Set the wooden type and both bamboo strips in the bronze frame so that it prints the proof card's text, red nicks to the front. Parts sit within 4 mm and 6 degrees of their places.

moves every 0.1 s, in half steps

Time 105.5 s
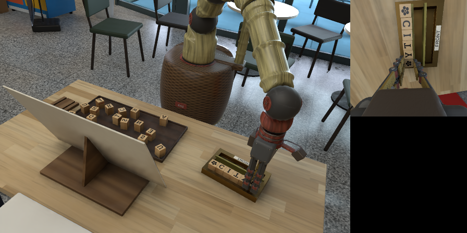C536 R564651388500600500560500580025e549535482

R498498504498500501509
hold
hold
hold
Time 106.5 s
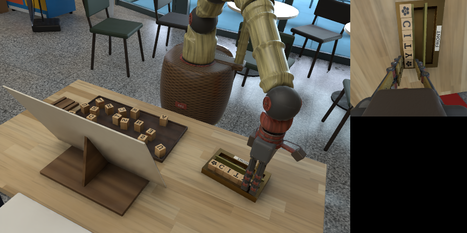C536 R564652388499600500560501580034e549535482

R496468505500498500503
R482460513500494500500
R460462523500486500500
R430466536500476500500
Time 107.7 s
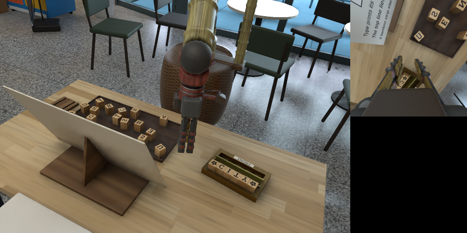C536 R510637414500600499496501600037e523512504

R375490562503456501500
R375492562501454502500
R375494562501454502500
R375494562501456502500
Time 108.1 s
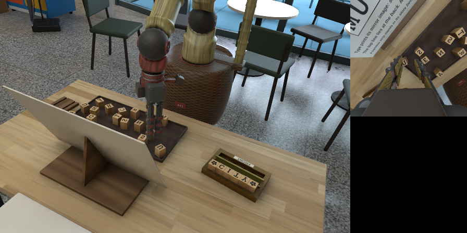C536 R483636427501600499463501593037e512508511

R376496559501456502500
R376498559501454502500
R375500562501454502500
R375502562499456503500
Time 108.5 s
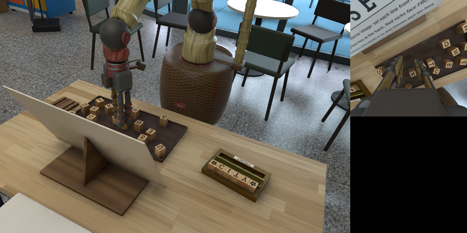C536 R456636440501600500434501575037e500508517

R374504561499456503500
R376506559501456502500
R380508559501456502500
R391510554501460504500
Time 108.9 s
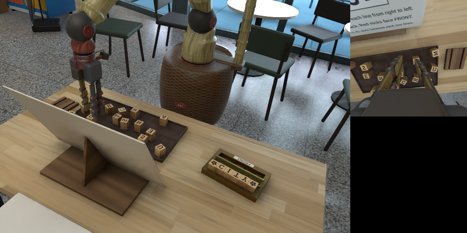C536 R430638453501600500413501550037e487512520

R404512547501466504500
R424514538499472503500
R443514527501478502500
R465514517501488502500
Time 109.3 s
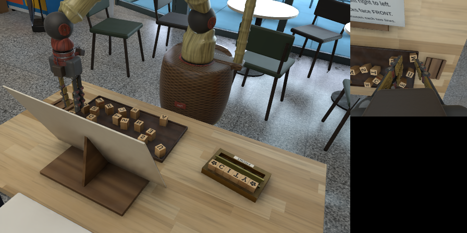C536 R413641461501600499405501531037e478516522

R481510508499494503500
hold
R501498502
R503496501501500502500
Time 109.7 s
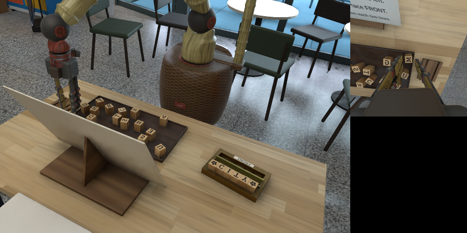C536 R409644462500600500404500527037e476517522

hold
hold
hold
R504496502
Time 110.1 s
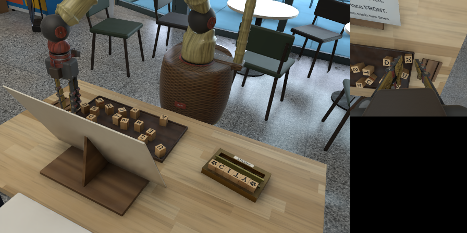C536 R409644462500600500404500527037e476518522

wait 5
R503496501
R504496499
R506496498
hold
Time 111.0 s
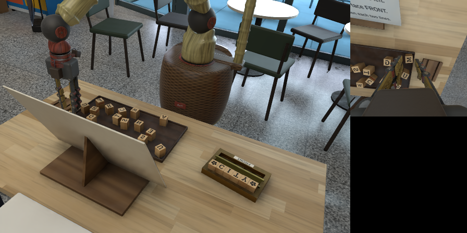C536 R410644462500600500404500527037e477517522

hold
hold
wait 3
R501508502
R499518503
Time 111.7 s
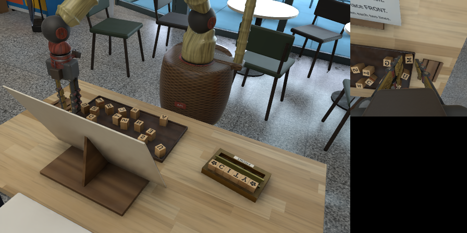C536 R410645462500600500404500527037e476518522

R499528503
R499528503500500500463
R501522502
R503510501
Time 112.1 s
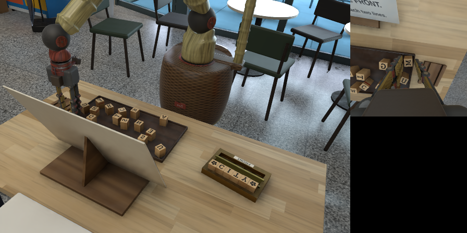C536 R409651462500600500404500527034e474521520

hold
R504498502
hold
hold
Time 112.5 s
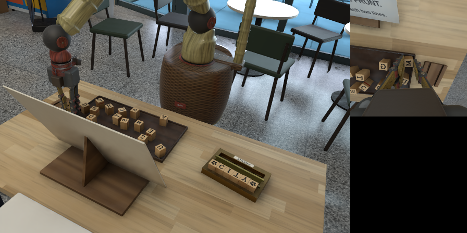C536 R410652462500600500404500527025e474521520

hold
hold
R503482501
R503466501
R503444501
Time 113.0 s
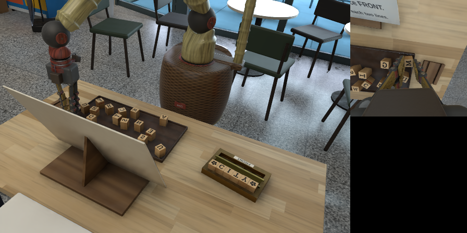C536 R409648462500600500404500527025e475520521

R508436502
R527444493500510500500
R553462485500520500500
R582474475500532500500
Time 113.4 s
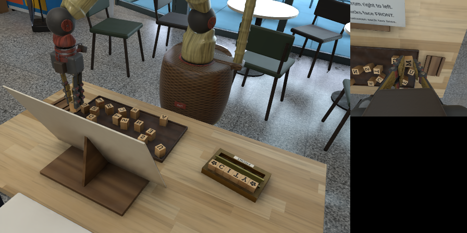C536 R417637460500600500407500537025e481513523

R609478468500542500500
R626480464500548500500
R633484464501552497500
R634486461501554497500
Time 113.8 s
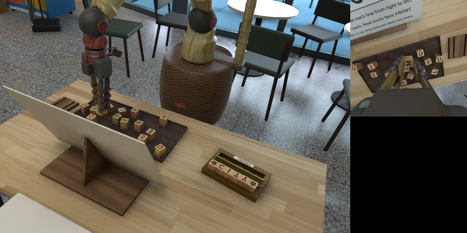C536 R440634453499600500423499564025e495506523

R634490461499552498500
R634492461499552498500
R634494461499554498500
R632494459498554497500
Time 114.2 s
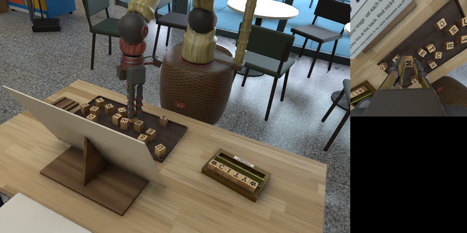C536 R469633444498600500455499589025e509503522

R632496462499554496500
R632498462501554497500
R631500460499552498500
R632502459499552498500
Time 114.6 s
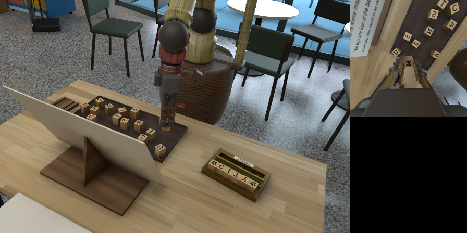C536 R502633434499600501498499600025e520502519

R631504460498554497500
R629506462498552497500
R626508461499550498500
R616510463499546498500
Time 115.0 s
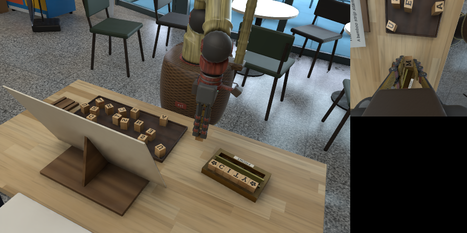C536 R527635426499600501532500595025e531505513

R600512469499542498500
R579514477498534497500
R560514485498524497500
R538512491499516498500
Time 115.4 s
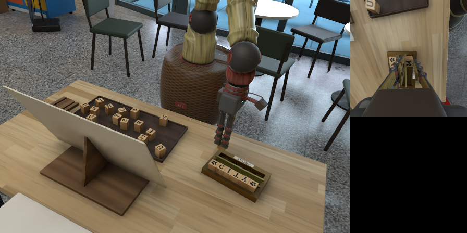C536 R546639420499600500556500583025e539509508

R521510495499510498500
hold
hold
hold
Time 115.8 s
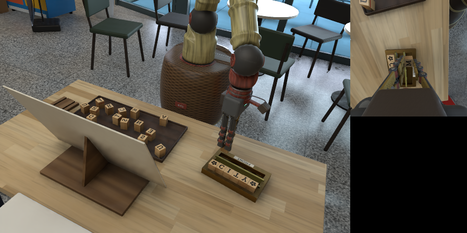C536 R548640420500600500558500581025e540510506

hold
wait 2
R497498502
hold
hold
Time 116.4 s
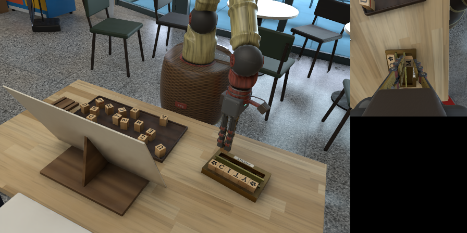C536 R548641420500600500558500581025e540510506

hold
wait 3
R498500504
R498504504498500501500
R498512504
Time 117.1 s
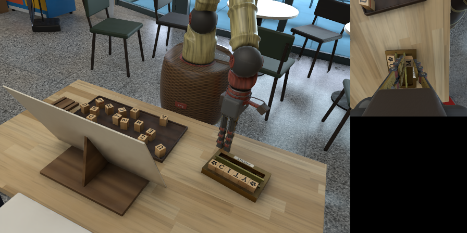C536 R547642420500600499558501581025e540510506

R501516504
R499518503
R498516501
R499514503
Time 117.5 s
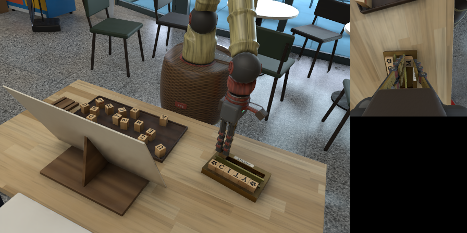C536 R547646420500600500558501581025e540512504

R499510503
R498510504
R498512504
R498512504
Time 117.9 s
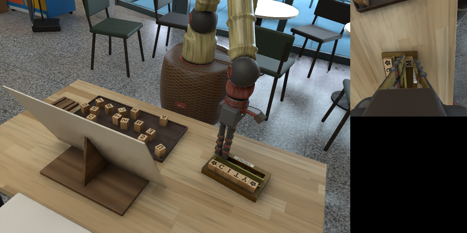C536 R547650420500600499558501581025e540513503

R498508504
R498504504
hold
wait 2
R499496503500500500510
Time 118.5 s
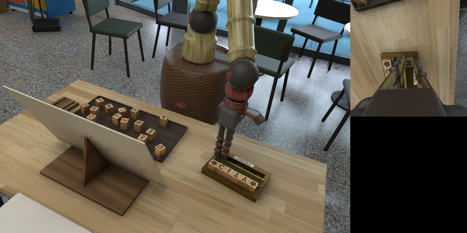C536 R547651420500600499558501581025e540514503

R499496503500500500509
hold
hold
hold
hold
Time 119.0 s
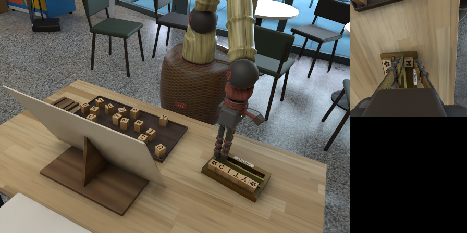C536 R547651420500600499558501581034e540514503

hold
hold
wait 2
R499484503
R497472502500500500503
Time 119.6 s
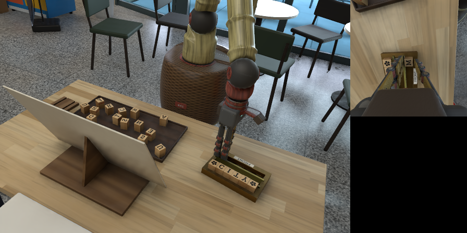C536 R547649420500600499558501581034e540514503

R488460504500502500500
R472454505500504500500
R443450505500506500500
R414456509500510500500
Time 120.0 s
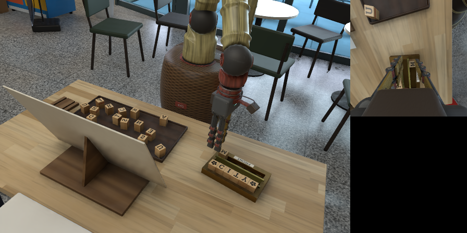C536 R538640421500600499561501579037e537509507

R394466508500514500500
R382476509502514499500
R379488508503514501500
R384498508501514502500
